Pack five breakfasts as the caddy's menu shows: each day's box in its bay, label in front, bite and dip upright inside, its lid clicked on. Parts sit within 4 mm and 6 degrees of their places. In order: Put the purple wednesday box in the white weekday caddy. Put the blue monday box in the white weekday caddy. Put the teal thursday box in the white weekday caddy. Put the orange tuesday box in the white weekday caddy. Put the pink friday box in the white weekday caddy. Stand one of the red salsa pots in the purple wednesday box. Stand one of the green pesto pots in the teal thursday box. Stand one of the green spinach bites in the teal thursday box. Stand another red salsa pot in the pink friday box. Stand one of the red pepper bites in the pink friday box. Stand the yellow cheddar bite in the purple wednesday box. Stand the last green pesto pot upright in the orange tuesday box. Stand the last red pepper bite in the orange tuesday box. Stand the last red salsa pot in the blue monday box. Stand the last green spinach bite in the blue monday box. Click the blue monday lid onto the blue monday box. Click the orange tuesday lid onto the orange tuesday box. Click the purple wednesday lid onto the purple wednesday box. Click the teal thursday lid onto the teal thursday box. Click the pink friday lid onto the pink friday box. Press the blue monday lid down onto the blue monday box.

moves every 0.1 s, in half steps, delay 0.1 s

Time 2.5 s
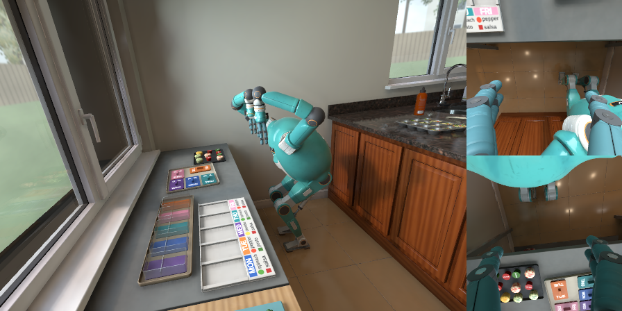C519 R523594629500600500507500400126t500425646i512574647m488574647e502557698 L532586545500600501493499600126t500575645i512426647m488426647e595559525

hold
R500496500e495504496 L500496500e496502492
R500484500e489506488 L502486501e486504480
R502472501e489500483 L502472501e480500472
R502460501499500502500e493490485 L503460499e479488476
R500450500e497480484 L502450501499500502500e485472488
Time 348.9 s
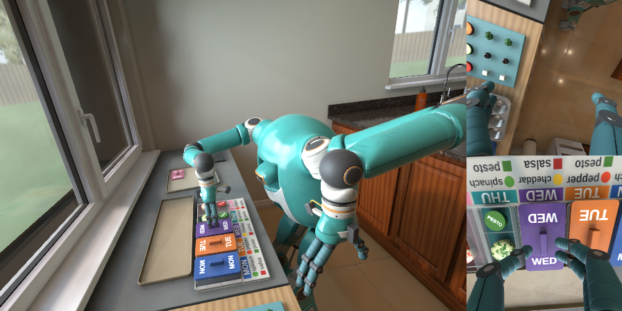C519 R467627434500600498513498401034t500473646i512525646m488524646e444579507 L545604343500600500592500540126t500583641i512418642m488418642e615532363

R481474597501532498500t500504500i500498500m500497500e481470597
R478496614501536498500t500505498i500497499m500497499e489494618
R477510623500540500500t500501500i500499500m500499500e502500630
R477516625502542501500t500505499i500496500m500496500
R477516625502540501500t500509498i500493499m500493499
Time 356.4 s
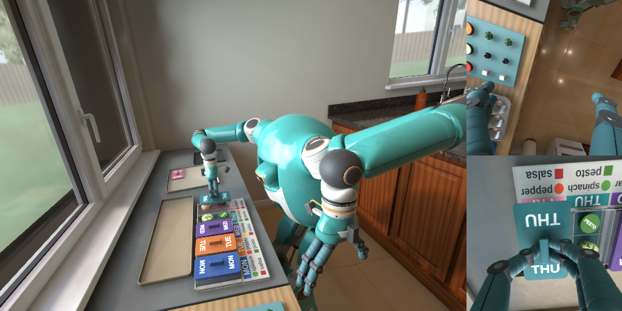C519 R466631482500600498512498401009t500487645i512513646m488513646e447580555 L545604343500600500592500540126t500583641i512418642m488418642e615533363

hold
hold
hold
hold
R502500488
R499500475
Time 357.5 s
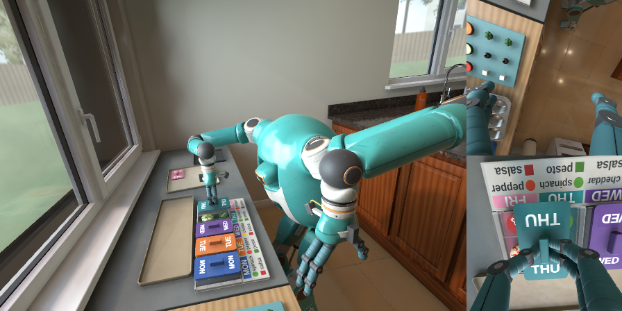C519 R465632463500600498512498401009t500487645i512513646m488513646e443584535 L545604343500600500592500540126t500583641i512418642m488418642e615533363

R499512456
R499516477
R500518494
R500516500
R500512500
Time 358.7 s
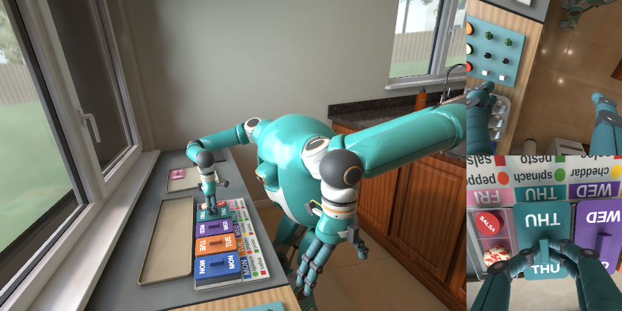C519 R465637457500600498512498401009t500487645i512513646m488513646e443587530 L545604343500600500592500540126t500583641i512418642m488418642e615533363

R500520500
R500524500501500498500
R500526500
R501526502
hold
hold
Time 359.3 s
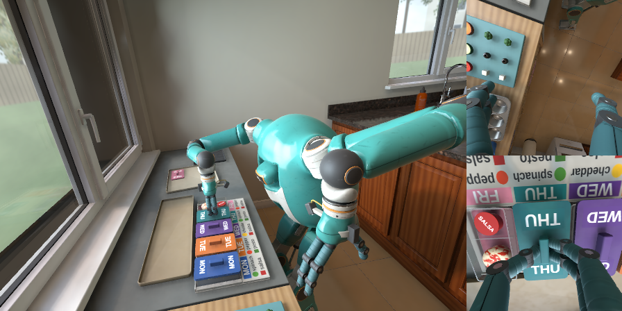C519 R465638457500600498512498401009t500487644i512513646m488513646e443588530 L545604343500600500592500540126t500583641i512418642m488418642e614533363

R501516502
R501508502
R501500502
R501494502
R501492502
R500492500
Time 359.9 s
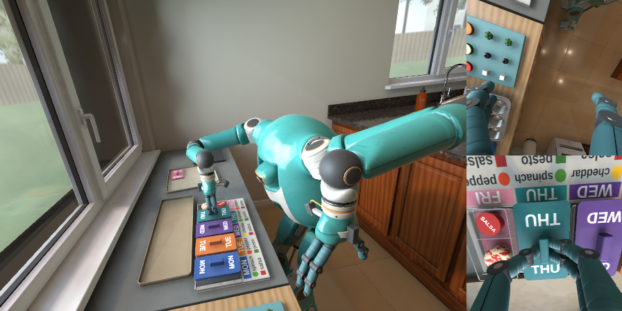C519 R465637457500600498512498401009t500487645i512513646m488513646e443587530 L545604343500600500592500540126t500583641i512418642m488418642e615533363

hold
hold
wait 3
R502504501
R504506501t500511495i500492497m500491497
R504506501t500504499i500497499m500497499
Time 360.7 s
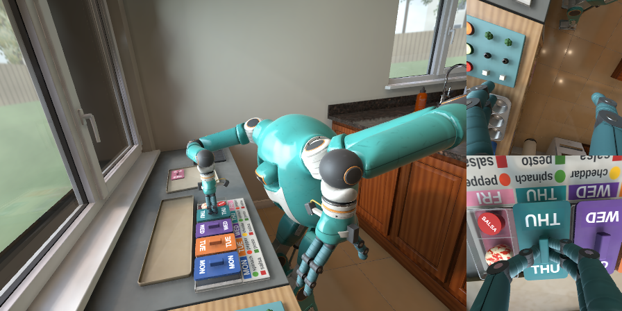C519 R465637458500600498512498401009t500487645i512513646m488513646e443587530 L545604343500600500592500540126t500583641i512418642m488418642e615533363

R502502501t500499500i500501500m500501500
Rt500498500i500502500m500502500
Rt500497500i500503500m500503500
Rt500496500i500504500m500504500
Rt500490500i500509500m500509500
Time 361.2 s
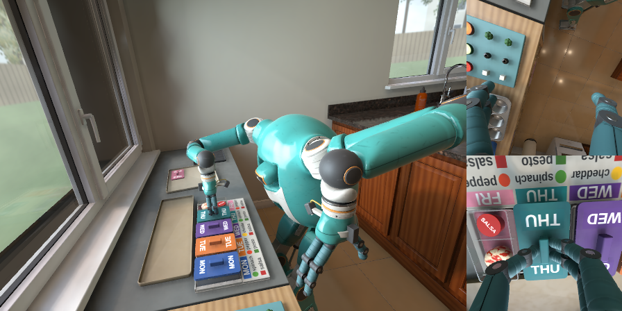C519 R465637458500600498512498401015t500484645i512516646m488516646e443588530 L545604343500600500592500540126t500583641i512418642m488418642e615533363

hold
hold
Ri500503500m500503500
Rm500502500
hold
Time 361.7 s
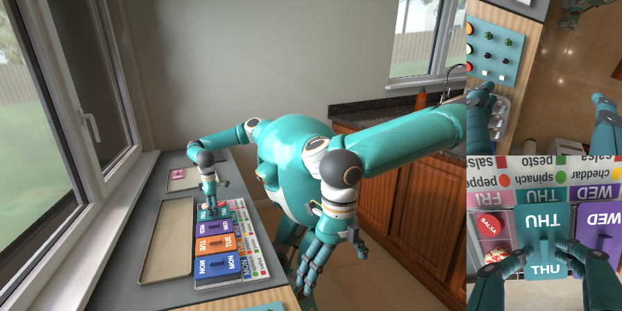C519 R465637458500600498512498401033t500475645i512524646m488525646e443588530 L545604343500600500592500540126t500583641i512418642m488418642e615533363

hold
R500488500
R499470502
R499444502e494462498
R496428507500502500500t500502500i500498500m500497500e493452504
R478436539500512500500
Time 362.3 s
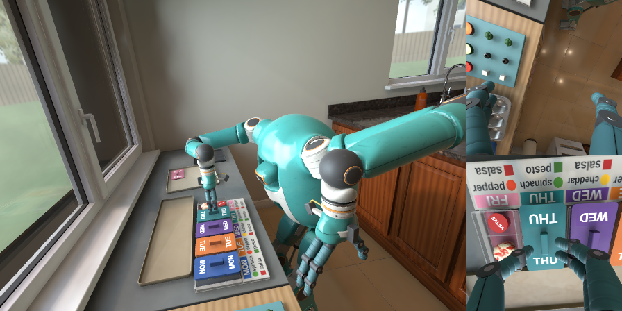C519 R465626458500600498511498401033t500475645i512524646m488525646e442580530 L545604343500600500592500540126t500583641i512418642m488418642e615532363

R460458576500522500500
R446480601500530500500t500503499i500497499m500497499
R439498611500534500500t500510497i500493498m500493498
R438508615500536500500t500501500i500499500m500499500
R438510615500538500500t500505499i500496499m500495499
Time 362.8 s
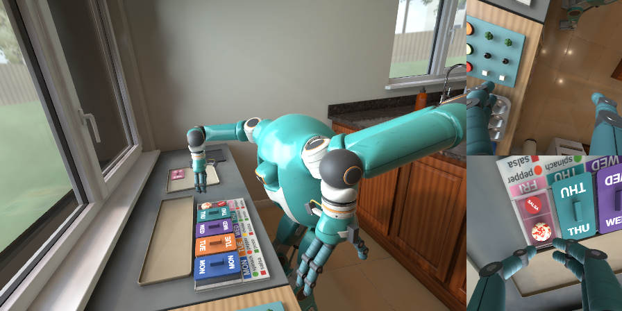C519 R450621485500600497483497401020t500482643i512519645m488519645e449574561 L545604343500600500592500540126t500583641i512418642m488418642e615533363

R438508615500536500500t500495502i500503501m500503501
R438508615502536501500i500503501m500503501e568452592
R436508614502536501500e568450577
R436510614500536500500e567450562
R436508612500538500500
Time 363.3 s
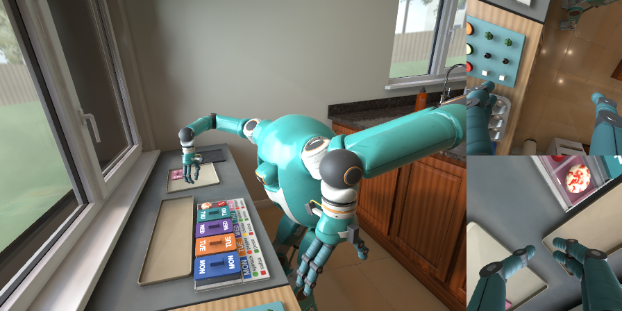C519 R433624517499600497450497413027t500477645i512522646m488521646e468561585 L545604343500600500592500540126t500583641i512418642m488418642e615533363

R436508614500538500500
R438510615500536500500
R436508614502536501500
R436508614502536501500
R436510614500536500500
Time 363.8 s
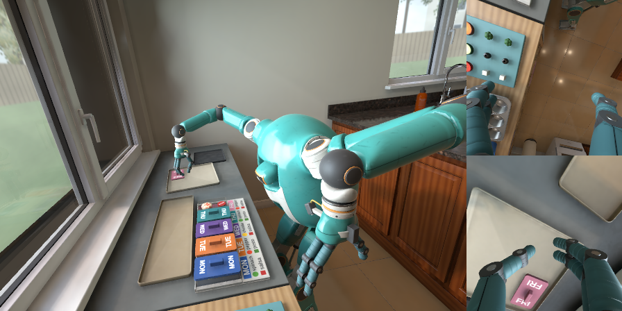C519 R416626549498600498423498436027t500477645i512522646m488522646e478554591 L545604343500600500592500540126t500583641i512418642m488418642e615533363

R434510614500536500500
R434510614500536500500
R436510614502536501500
R437510610501536502500
R444512596501532502500e464536481
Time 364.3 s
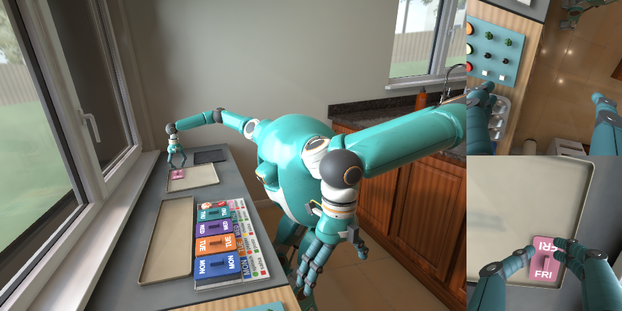C519 R399628581498600498406497466027t500477645i512522646m488522646e474560589 L545604343500600500592500540126t500583641i512418642m488418642e615533363

R455516578502524501500e460536473
R471518546502514501500e471526479
R488520519502508501500
R494512506
hold
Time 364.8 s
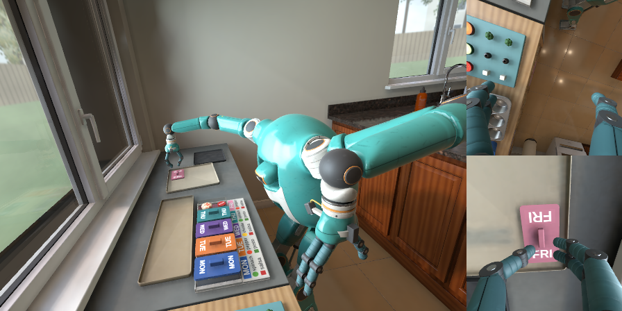C519 R392633593498600500402497479028t500477645i512522646m488522646e468567585 L545604343500600500592500540126t500583641i512418642m488418642e615533363

R498502499500500500500
hold
hold
hold
hold
R502508501
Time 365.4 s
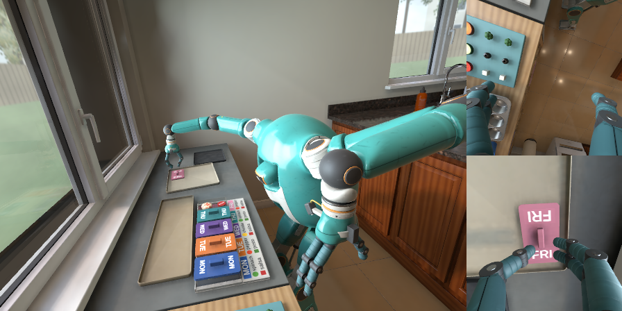C519 R392633593498600500402497479028t500477645i512522646m488522646e467567585 L545604343500600500592500540126t500583641i512418642m488418642e615533363

R504518499
R506532500
R506540500
R504538499
R502530499
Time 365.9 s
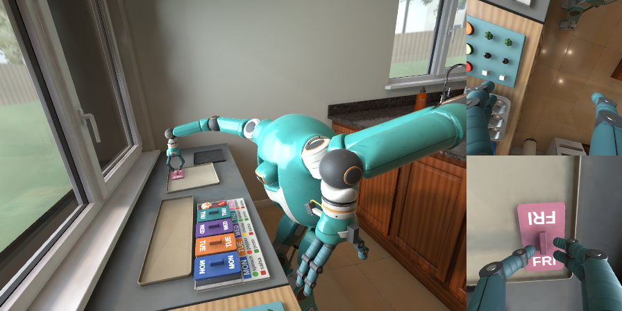C519 R393641593498600500402498478028t500477645i512522646m488522646e468570586 L545604343500600500592500540126t500583641i512418642m488418642e615533363

R500524500
R500518500
R500510500
hold
Rt500503500i500497500m500496500
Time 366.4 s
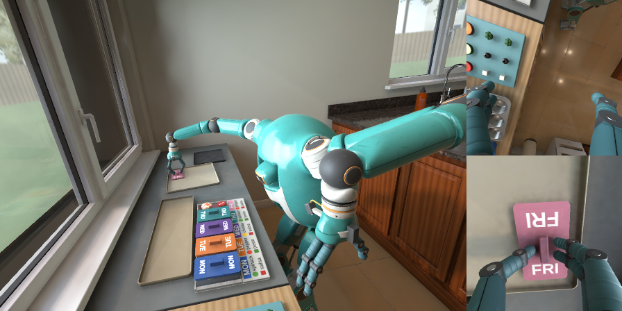C519 R393645593498600500402498478027t500477645i512522646m488522646e468571585 L545604343500600500592500540126t500583641i512418642m488418642e615533363

Rt500504500i500496500
Rm500495500
Rt500504500i500496500m500495500
Rt500504500i500496500m500495500
Rt500504500i500496500m500501500
Rt500504500i500496500m500502500
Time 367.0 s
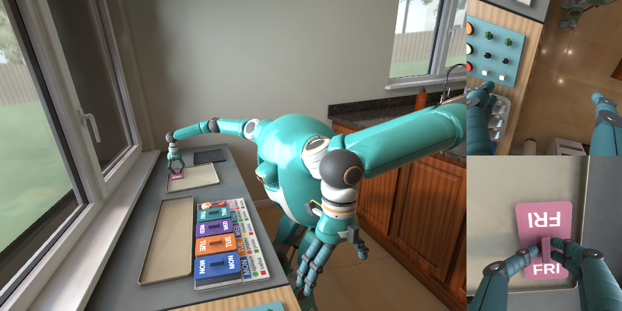C519 R393645593498600500402498478016t500483645i512516646m488516647e468571585 L545604343500600500592500540126t500583641i512418642m488418642e615533363

Rt500504500i500496500m500502500
Rt500504500i500501500
Rt500504499i500496499m500495499
Rt500509496i500491497m500490497
Rt500513493i500486494m500487495
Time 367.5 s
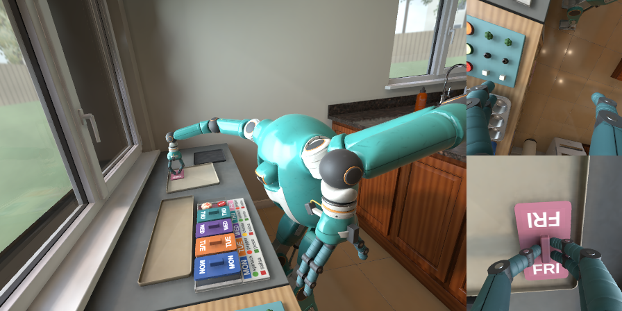C519 R393645593498600500402498478011t500487645i512515647m488515646e468571585 L545604343500600500592500540126t500583641i512418642m488418642e615533363

hold
Rt500514494i500487495m500489496
Rt500514494
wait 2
R500486500
R500470500
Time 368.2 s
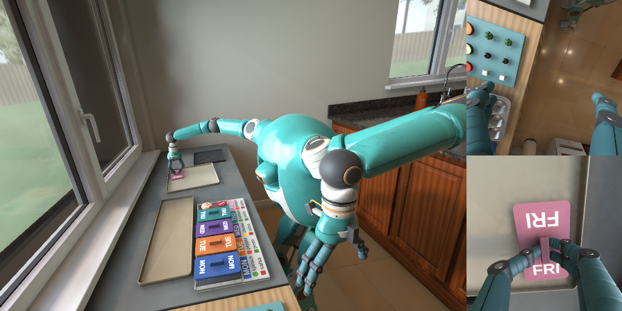C519 R393645593498600500402498478009t500488645i512513646m488514646e468571585 L545604343500600500592500540126t500583641i512418642m488418642e615533363

R500444500
R506426494498496499500
R528432463500482500500
R553452430501468498500
R570476408501456498500
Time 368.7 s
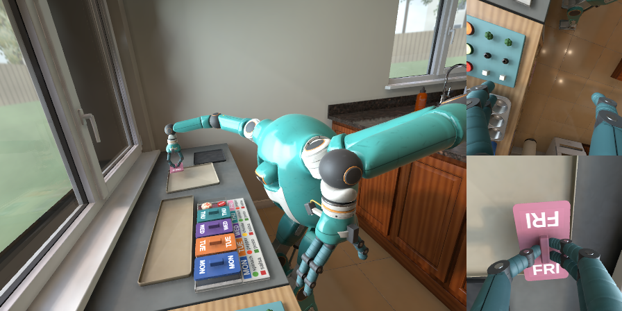C519 R397630587497600499405497470009t500488645i512513646m488514646e474560590 L545604343500600500592500540126t500583641i512418642m488418642e615533363

R578496396500450500500
R581506391500448500500
R583506392499448498500
R583506392499448498500
R581506391498448499500
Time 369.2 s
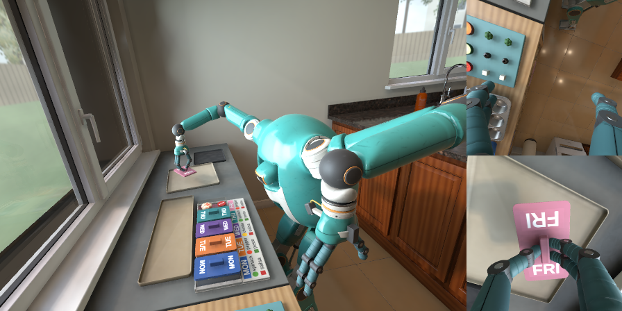C519 R418629559498600499429498430009t500488645i512513646m488514646e483548593 L545604343500600500592500540126t500583641i512418642m488418642e615533363

R579506392498448499500
R579506392498448499500
R581506393499450498500
R580506395501450498500e459540485
R582506397500450500500e449548476
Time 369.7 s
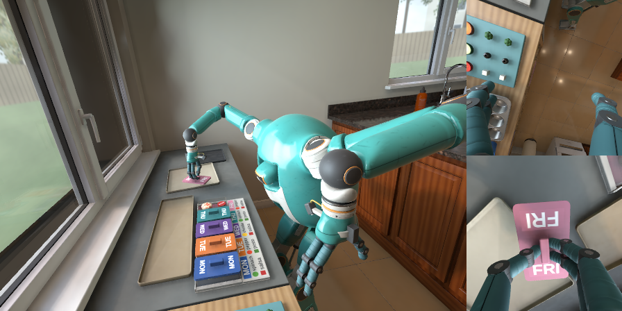C519 R440630529500600498470498405009t500488645i512513646m488514646e478554591 L545604343500600500592500540126t500583641i512418642m488418642e614533363

R580504403500452500500e441562467 Le502502501
R575504418498458499500
R564502436498468499500
R548504460501480498500
R529502480501488498500
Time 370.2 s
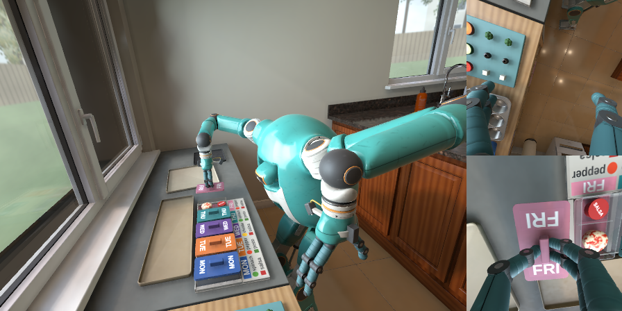C519 R460631506500600498508498400009t500488645i512513646m488514646e464568581 L545604343500600500592500540126t500583641i512418642m488418642e615533363

R515500492
R505500497498498499500
R502500499
hold
hold
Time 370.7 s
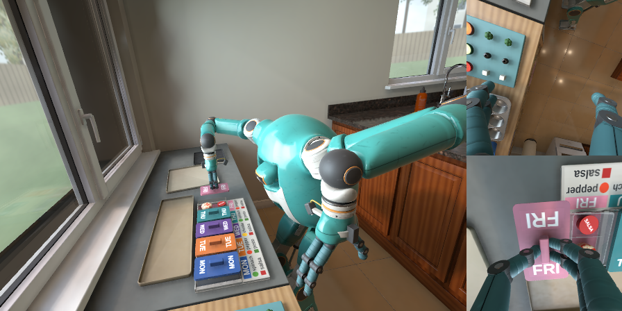C519 R463631504501600498512497401009t500488645i512513646m488514646e463569581 L545604343500600500592500540126t500583641i512418642m488418642e615533363

hold
hold
R499500489
R498500472
R496500451502502501500
R496500432
